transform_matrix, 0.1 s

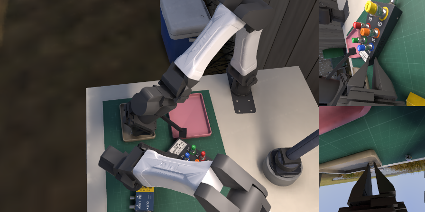R 414 -135 840, 67 -3 -75, 5 100 0, 13. L 305 -34 854, -39 -67 -63, 31 55 -77, 15. Camera 364 369 1719, -2 -56 -83, -100 4 0
right matrix: -0.745 0.048 0.666 0.414 0.039 0.999 -0.029 -0.135 -0.666 0.004 -0.746 0.840; gripper: 0.013
left matrix: -0.866 0.314 -0.388 0.305 0.500 0.549 -0.670 -0.034 0.002 -0.775 -0.632 0.854; gripper: 0.015

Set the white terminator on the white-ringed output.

right matrix: -0.746 0.048 0.664 0.413 0.037 0.999 -0.030 -0.135 -0.665 0.002 -0.747 0.841; gripper: 0.003
